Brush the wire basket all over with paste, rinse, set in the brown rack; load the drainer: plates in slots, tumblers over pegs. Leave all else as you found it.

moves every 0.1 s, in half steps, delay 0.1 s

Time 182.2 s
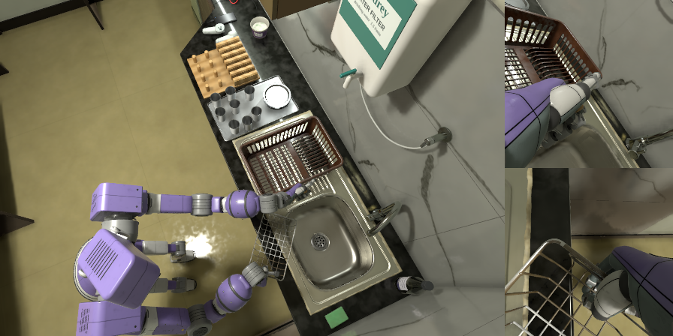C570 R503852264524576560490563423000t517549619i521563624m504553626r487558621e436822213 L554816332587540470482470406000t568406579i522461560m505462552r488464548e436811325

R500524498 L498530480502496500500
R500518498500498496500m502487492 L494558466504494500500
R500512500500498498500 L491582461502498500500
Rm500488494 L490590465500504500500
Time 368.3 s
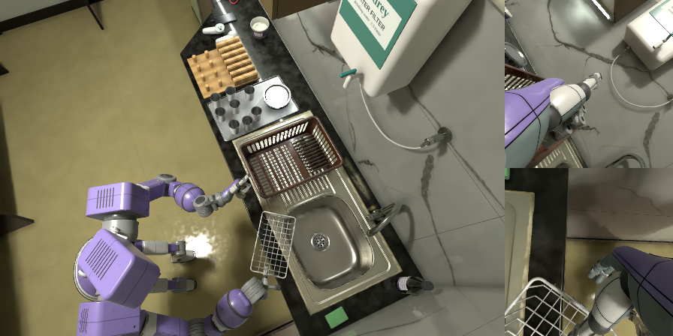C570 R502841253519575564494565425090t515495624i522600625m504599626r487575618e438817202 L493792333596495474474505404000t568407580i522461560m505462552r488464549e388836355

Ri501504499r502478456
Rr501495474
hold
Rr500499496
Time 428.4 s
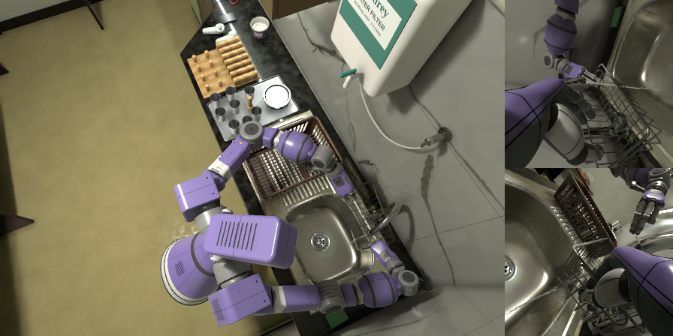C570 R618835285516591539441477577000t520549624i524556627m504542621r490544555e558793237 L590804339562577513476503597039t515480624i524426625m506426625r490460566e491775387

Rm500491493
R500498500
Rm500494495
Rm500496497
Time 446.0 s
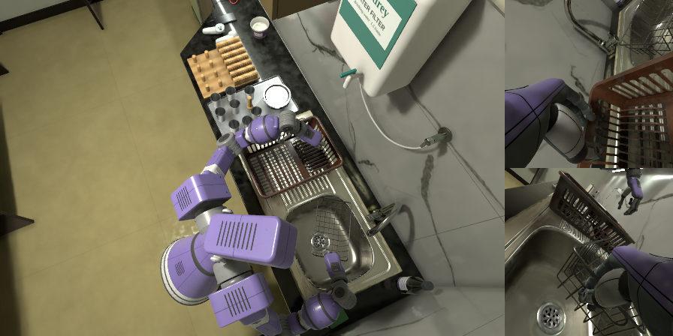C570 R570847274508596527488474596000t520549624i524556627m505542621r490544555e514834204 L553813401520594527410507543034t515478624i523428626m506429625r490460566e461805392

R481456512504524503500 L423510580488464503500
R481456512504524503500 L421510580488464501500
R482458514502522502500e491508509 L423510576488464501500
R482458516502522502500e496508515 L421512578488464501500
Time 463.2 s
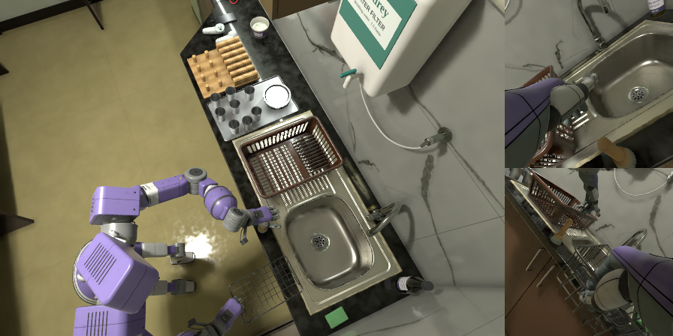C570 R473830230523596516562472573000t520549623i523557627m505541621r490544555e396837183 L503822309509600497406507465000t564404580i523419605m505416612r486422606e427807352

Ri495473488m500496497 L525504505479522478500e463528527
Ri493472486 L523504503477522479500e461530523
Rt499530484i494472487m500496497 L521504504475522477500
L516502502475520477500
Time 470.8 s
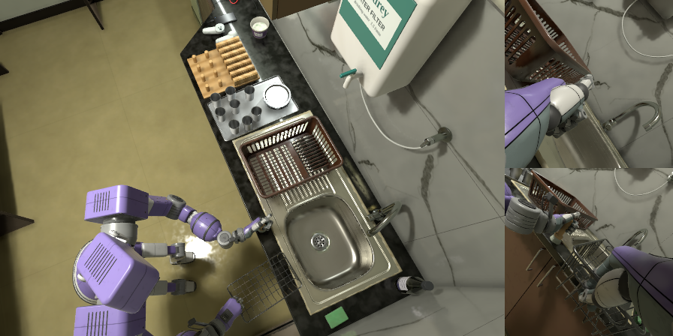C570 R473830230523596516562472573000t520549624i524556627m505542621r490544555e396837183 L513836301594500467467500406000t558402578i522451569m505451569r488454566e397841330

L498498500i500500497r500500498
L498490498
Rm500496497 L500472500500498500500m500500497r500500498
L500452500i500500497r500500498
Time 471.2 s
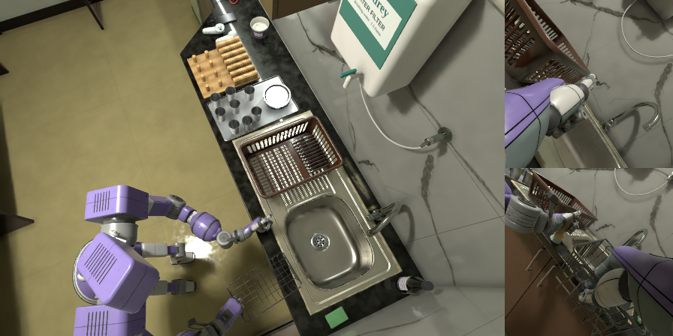C570 R473830230523596516562473573000t520549624i524556627m505542621r490544555e396837183 L513833301594500467467500406000t561403579i522452569m505452569r488455565e397841330

L500440500500496498500
L498436502502496498500m500500497r500500498
R500500502m500494496 L494434513502496498500m500500498
R502500504502498498500 L486438530502496498500i500500497m500500496r500500497
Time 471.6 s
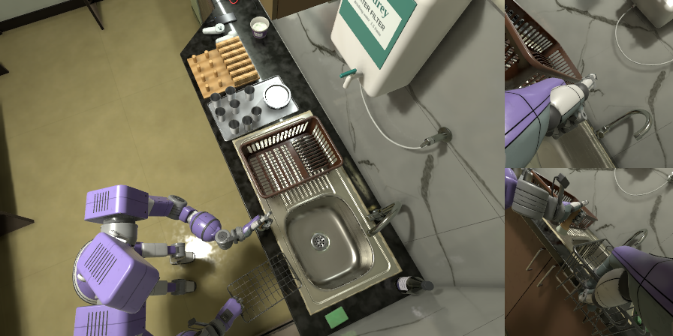C570 R473830230523596516562472573000t520549624i524556627m505542621r490544555e396837183 L513819302595499470470501405000t561403579i522453568m505453568r488456565e399840330

R509504511502492498500 L478442547501496496500e493492539
R523510521500482496500m500496497 L471446556e486490550
R532514530499474494500 L467446562502496498500t502501501i501500497m500499496r500500497e482490553
R537518536499470492500 L468446564502496498500t503502501
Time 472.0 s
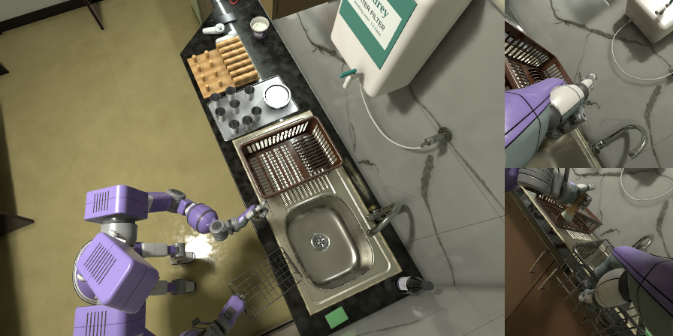C570 R477832234523596518553472580000t520549624i524556627m505542621r490544555e400836184 L507807313596498472472503404000t562403579i522454567m505454567r488457563e397839340

R539518538501468492500 L470446564502496498500
R539518538501468492500m500494496 L469446562500496498500i500499497m500499496r500500497
R539518536501470492500 L469448562500496496500
R539518538501470492500e548490528 L469448562501496496500i500499497
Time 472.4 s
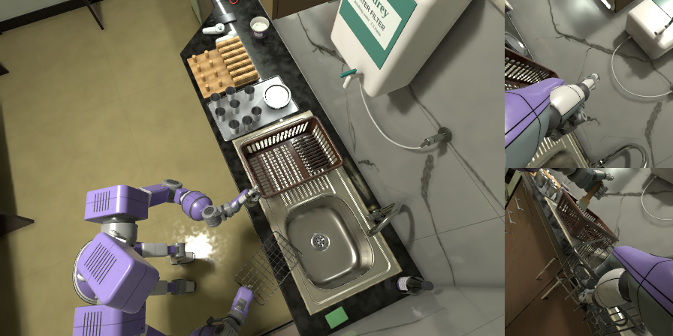C570 R486836242522595523531470590000t520549624i524556627m505542621r490544555e410834187 L500796327597496475475504403000t564405580i523455566m505455566r488458562e393835350

R539518538501468492500m500496497e550488532 L472452554i500499497m500499496r500499497
R539518538501468492500e550482532 L479464541
R539518536499470492500e550478532 L489480524500498500500i500499497r500499497
R539518536499470492500m500495496 L495492509m500499496
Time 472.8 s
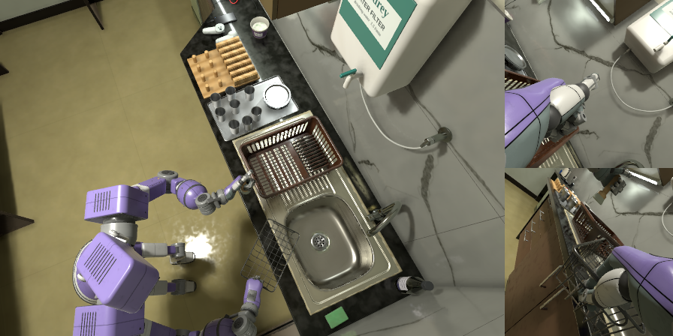C570 R494840250521594528507470595000t520549624i524556627m505542621r490544555e422830194 L496788336597495476476505403000t564405580i522456566m505456565r488458561e391831358

R534516532501472494500 Li500499497r500499497
R525512525501480494500
R514506514501488496500 Li500499496m500498496
Rt500532482m500496497 Lr500499497
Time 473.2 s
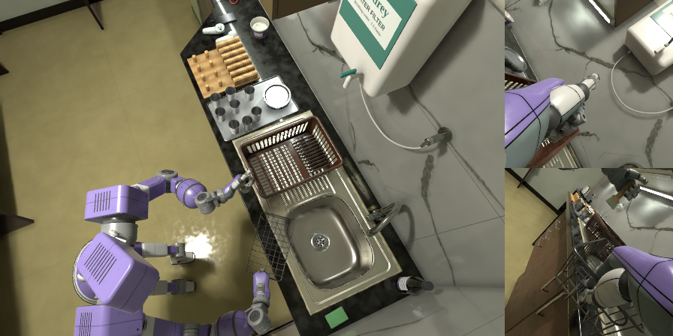C570 R500844256519593531491471595000t521549624i524556627m505542621r490544556e429826199 L496788337597495477477504403000t565405580i522456565m505456565r488459560e391831358

hold
Li500499496
Rm500494496 Lm500498496r500499497
R500502500
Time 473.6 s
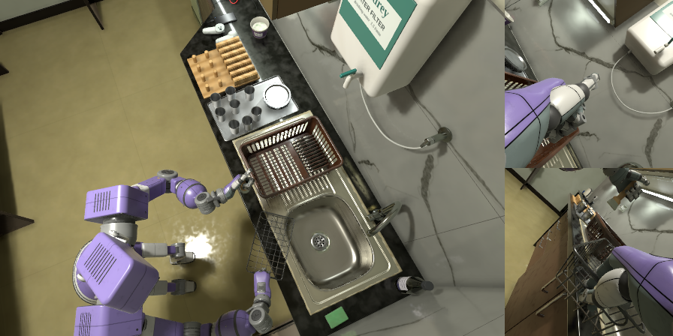C570 R500843256519593531490470595000t520549624i524556627m505542621r490544556e429826200 L496788337597495477477505403000t565405580i522457564m505457564r488459560e391831358

R502508500
R502516500m500496497 Lm500498496r500499497
R502524500 Li501499496
R502528500
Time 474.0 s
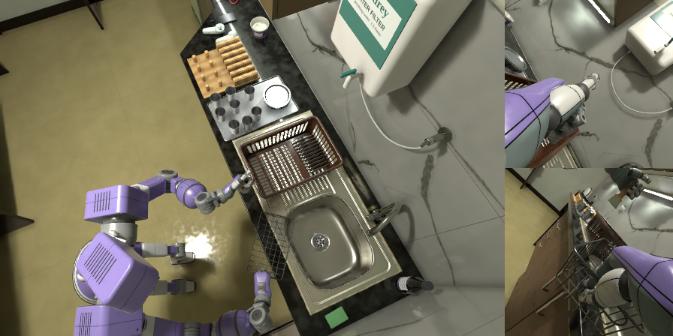C570 R501847256519593531490470595000t520549624i524556627m505542621r490544556e429826200 L496788337597495477477505403000t565405580i522458563m505457563r488460559e391831358

R500524500m500494496 Lm500498496r500499497
R500516500
R500508500 Li500498496m500498496
R500504500m500496497 Lm500498496r500499497
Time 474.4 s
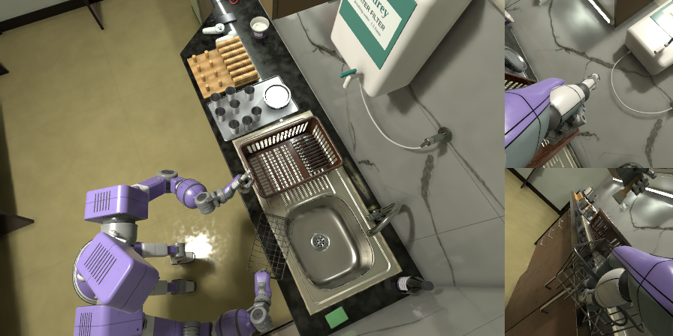C570 R501851256520593531490470595000t520549624i524556627m505542621r490544555e428827200 L496788337597495477477505403000t565405580i523458562m505458563r488461558e391831358

hold
Li500498496m500497496
Rm500495496 Lm500497495r500498497
hold
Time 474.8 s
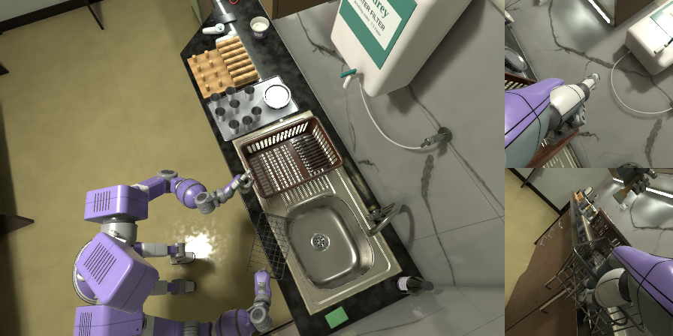C570 R501851256520593531490470595000t520549624i524556627m505542621r490544555e428827200 L496788337597495477477505403000t565405580i522459562m505459562r488461557e391831358

R500502498500500502500t500517493i497485495m500497498 Li500498496
Rt500499500i500499500m500500501r500500501
Ri500501500m500501500 Lm500497495r500498497
Rt500499500i499501500m500502500
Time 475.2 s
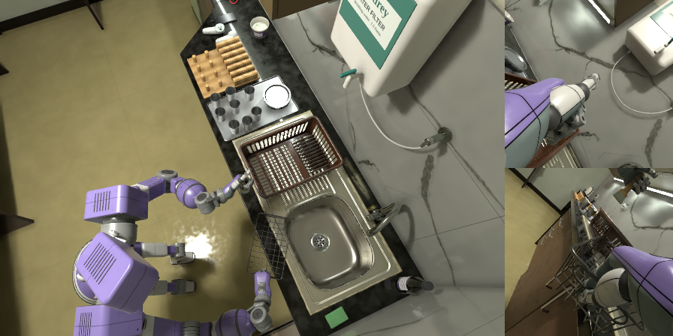C570 R501851256519593531490471595000t521547624i525558628m505543622r490544556e428827200 L496788337597495477477505403000t565405580i522459561m505459561r488461556e391831358

Rt499499500i499502500m500503500
Rt499499499i499503499m500503500r500499500
R500502502t497490499i500506499m500513502r500499502 Lr499498497
Rt495482499i500511497m500523503r500497507
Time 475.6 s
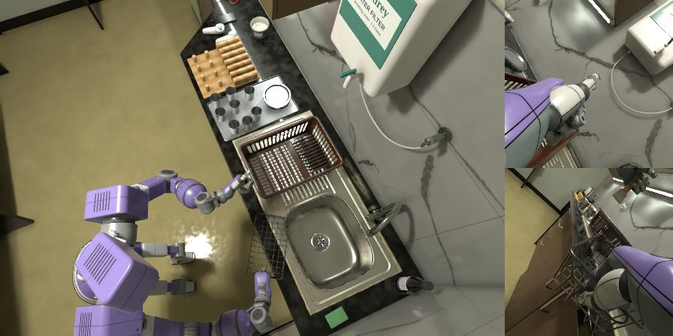C570 R501851256519593531491470595000t521545624i523559627m505547622r490544556e428827200 L495788337597495477477505403000t565405580i522459561m505459561r488462556e391831358

Rt493472498i500514498m501529502r500495508
Rt493469497i500513499m501522501r500498508 Lr500498497
Rt498485500m501511501r500499507
Rt500497501m501503501r500499508
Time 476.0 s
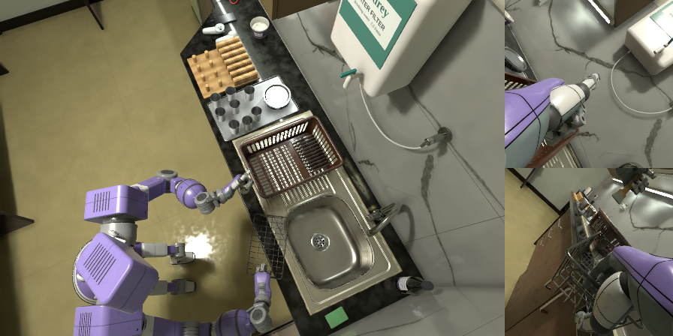C570 R501850256520593531491470595046t514513622i524575625m506576624r490540562e428827200 L495788336597495477477505403000t565405580i522460561m505459561r488462555e391831358

Rt502505502i500501500r500500509 Lr500498497
Rt501504501r500500509 Li500498496
Rr500502508
Rr500502507 Lr500498497
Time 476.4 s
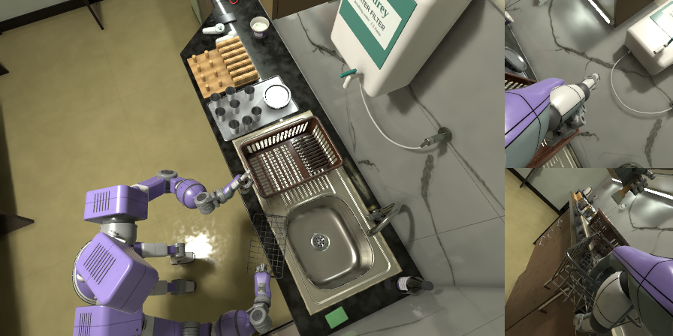C570 R501850256520593531491470595042t515518624i524575625m506576625r490539567e428827200 L495788336597495477477505403000t565405580i522460561m505460561r488462555e391831358

hold
hold
Lm500497495
Rr499501504 Lr500498497
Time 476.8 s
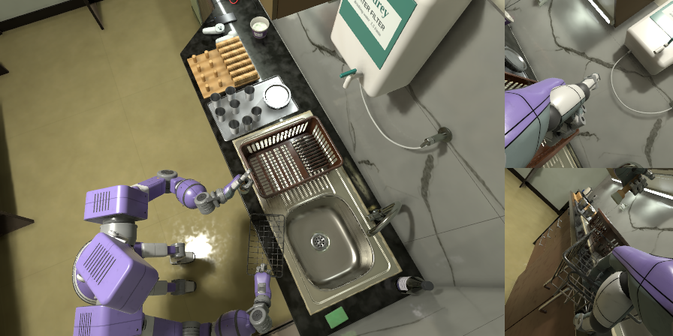C570 R501850256520593531491470595042t515518624i524575625m506576625r490539568e428827200 L495788336597495477477505403000t565405580i522460560m505460560r488462554e391831358

hold
Rr499501503
hold
Rr500501502 Lr500498497
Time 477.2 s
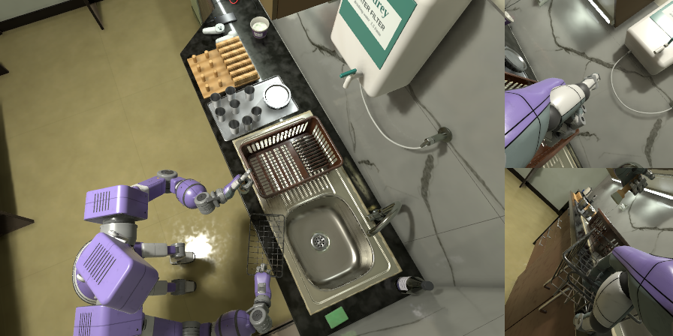C570 R501850256520593531491470595042t515518624i524575625m506576625r490540568e428827200 L495788336597495477477505403000t565405580i522460560m505460560r488463554e391831358

Rr500501502
hold
Rr500501502
hold
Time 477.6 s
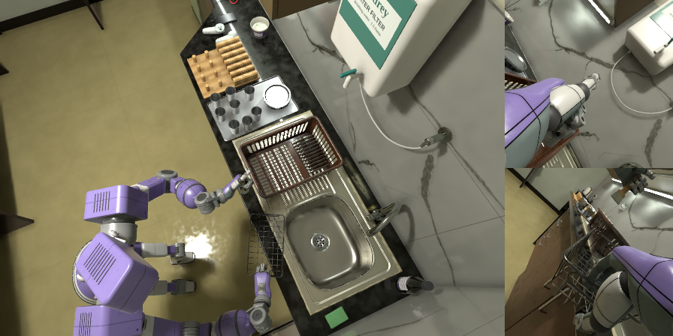C570 R501850256520593531491470595042t515518624i524575625m506576625r490540567e428827200 L495788336597495477477505403000t565405580i522460560m505460560r488463553e391831358

Lr500498497
Rr501500502
hold
R500506504
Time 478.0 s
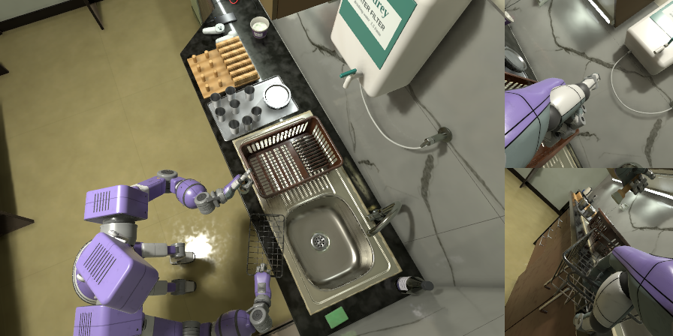C570 R501850256520593531491470595042t515518624i524575625m506576625r490540566e428827200 L495788337597495477477505403000t565405580i522460560m505460560r488463552e391831358

R502500504
R504494503 Lr500498497
R504490503
R504490503r499500501
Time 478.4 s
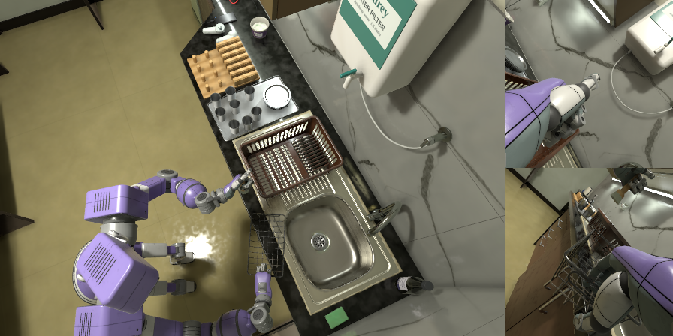C570 R501849256519593531491470595042t515518624i524575625m506576625r491540568e429826201 L496788337597495477477505403000t565405580i522460560m505460560r488463551e391831358

Rr499500499 L500500500
hold
Rr500500498
hold
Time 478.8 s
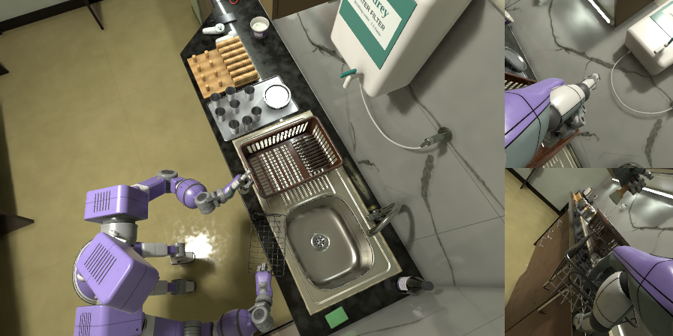C570 R502848256519593531491470595042t515518624i524575625m506576625r490541567e430826201 L496788337597495477477505403000t565405580i522460560m505461560r488463551e391831358

R500492500
R500480500500504502500t500508499i500496499m500496499r500500499
R500462500499506506500t500502500i500498500m500498500
R500444500499508508500t500506500i500497500m500497500
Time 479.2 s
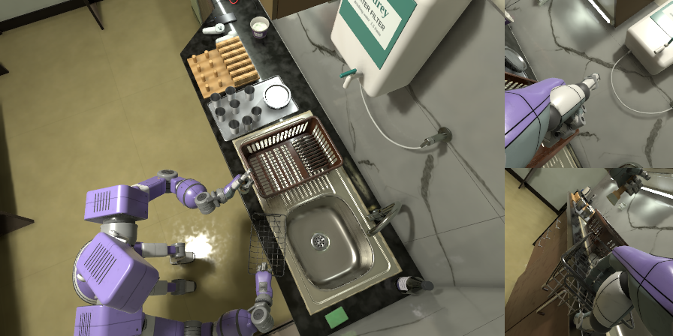C570 R502844256518594530493470595036t515522624i524573625m506573624r490540566e431825200 L496788337597495477477505403000t565405580i522460560m505461560r488463551e391831358

R504432503499512508500t501515497i499492499m500493499r500500498
R511428507499514510500t500502500i500499500m500499500r500500501
R520430512497516512500t500496501r500500501
R526436517496522517500m500503501
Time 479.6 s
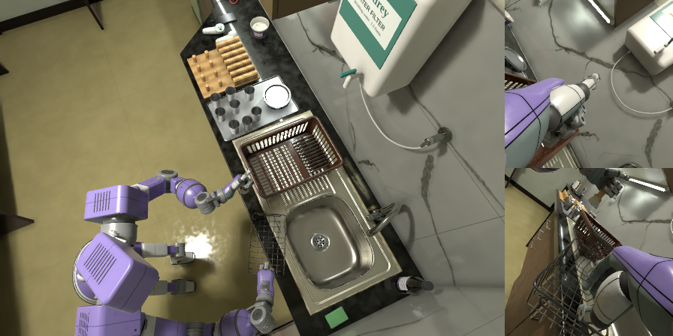C570 R504829258514595528505471596029t515527624i523570625m506571625r490540566e436819201 L496788337597495477477505403000t565405580i522460560m505461560r488463551e391831358

R528448519496528519500
R528456519495532521500t500498500
R530464518494532519500
R530468518494534517500
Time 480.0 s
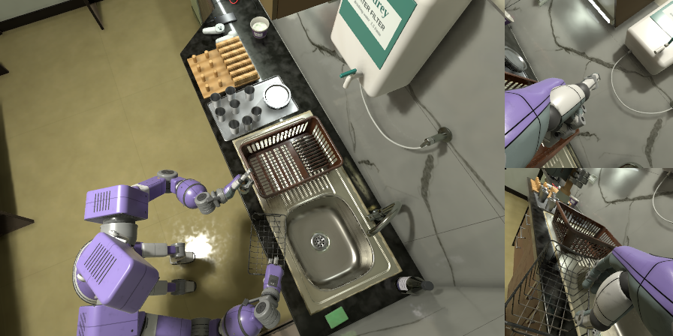C570 R510819261505597522530478593035t515522624i524572625m506572625r490540566e443812205 L496788337597495477477505403000t565405580i522460560m505461560r488463551e391831358

R529472521492536515500
R529476521492536515500
R529480523492536513500
R529486523491536511500e518472518
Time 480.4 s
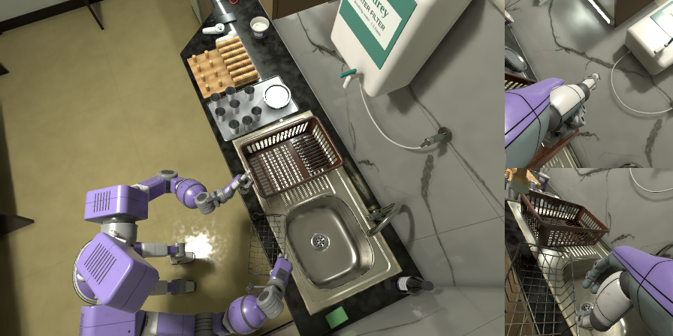C570 R516814266498599515556488582035t515521624i524572625m506572625r490540566e447806211 L496788337597495477477505403000t565405580i522460560m505461560r488463551e391831358

R527488525493536511500e519466508
R527494525493538509500e517464506
R525498525493538507500e512470517
R522504528493538507500
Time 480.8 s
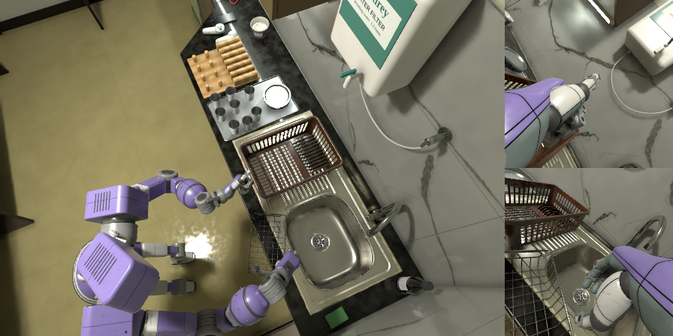C570 R522812271495599511577497564035t515521624i524572625m506572625r490541566e451798214 L496787337597495477477505403000t565405580i522460560m505461560r488463551e391831358

R520510528493538505500
R518514528492538503500
R514522531494540501500
R510528533494540499500
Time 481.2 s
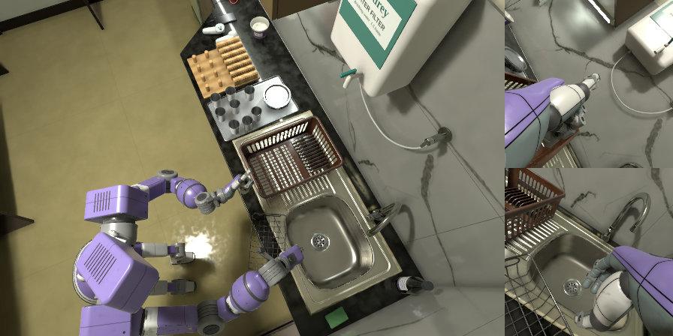C570 R526816277494600507592503539035t515521624i524572625m506572625r490541566e452796222 L496788337597495477477505403000t565405580i522460560m505461560r488463551e391831358

R504534534494538497500
R500540536495538495500
R496548537497538492500
R492554537497538490500
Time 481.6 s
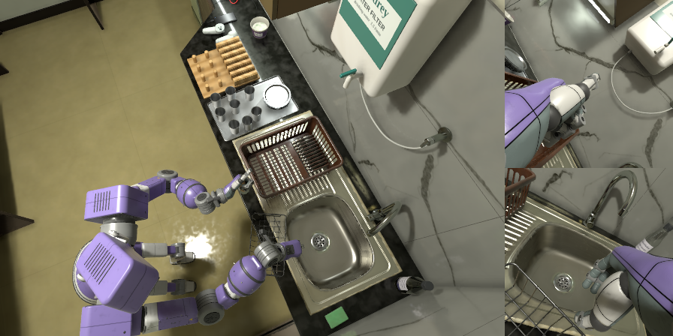C570 R526824284499600505599501511035t515521624i524572625m506572625r490541566e450800230 L496788337597495477477505403000t565405580i522460560m505461560r488463551e391831358

R490550531497532490500e491514523
R491538523497524492500e497502510
R495522511499514494500e500498504
R497510506500506498500e500498502
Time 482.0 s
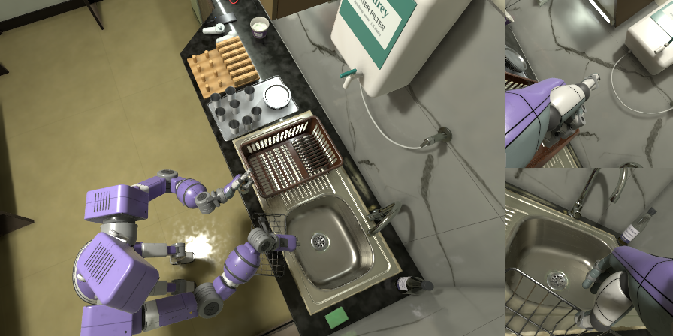C570 R525832289506600503600495493035t515521624i524572625m506572625r490541566e449801234 L496788337597495477477505403000t565405580i522460560m505461560r488463551e391831358

hold
hold
hold
R500510498t500505500i500496500m500495500
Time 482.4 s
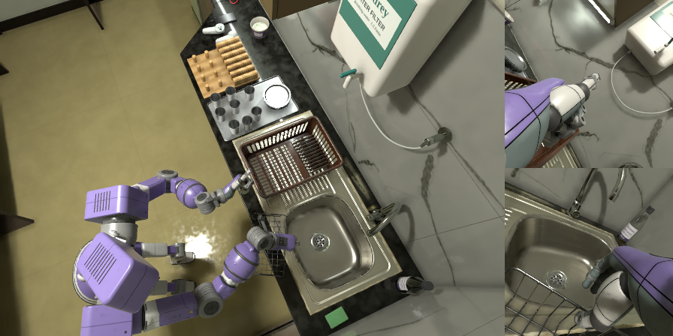C570 R525833289506600503600495492035t515521624i524572625m506572625r490541566e449801234 L496788337597495477477505403000t565405580i522460560m505461560r488463551e391831358

R500522496
R499534494t500505500i500496500m500495500
R499538494500500502500i500499500m500499500
R500530496t501511497i499495499m500495498r500500498
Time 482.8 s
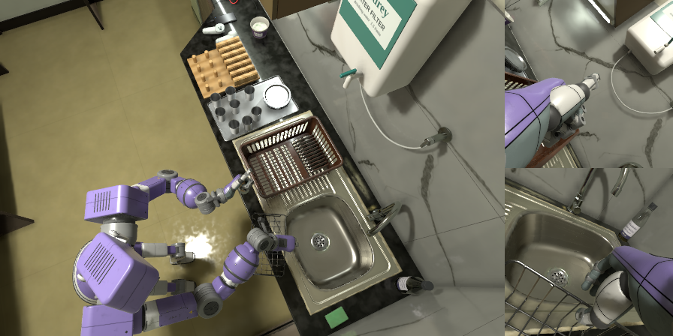C570 R524839288505600502600495492026t515527624i524568625m506567625r490541566e447804233 L496788337597495477477505403000t565405580i522460560m505461560r488463551e391831358

R500518500t500502500i500499500m500499500r500499500
R500508500t500508498i500497499m500496499r500500498
Rt499495501i501501501m500502501r500500501
hold
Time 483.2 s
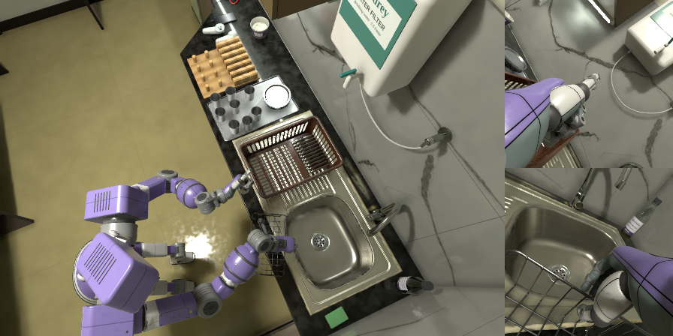C570 R524841288505600503600496492017t515533623i524565625m506564624r490540565e447805233 L496788337597495477477505403000t565405580i522460560m505461560r488463551e391831358

Ri500501501
Rt500500501i500498500m500498501
Rt500504501i500494500m500496501
Rm500495500
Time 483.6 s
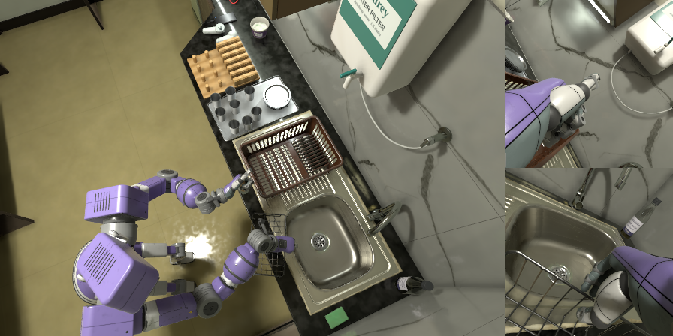C570 R524841288505600503600496492020t515529625i524564625m506564626r490540566e447805233 L496788337597495477477505403000t565405580i522460560m505461560r488463551e391831358

Rt500505500i500495500m500494500
Rt500506500i500494500m500494500
Rt500506500i500494500m500494500
Rt500505500i500494500m500494500
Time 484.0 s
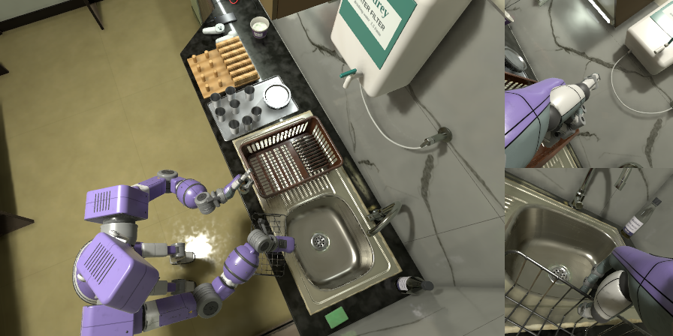C570 R524841288505600503600496492006t515536625i524557626m506557626r490540566e447805233 L496788337597495477477505403000t565405580i522460560m505461560r488463551e391831358

Rt500506500i500494500m500494500
Rt500506500i500495500m500495500
Rt501509497i499495498m500495498r500500499
Rt502519492i497491496m499492495r500500497
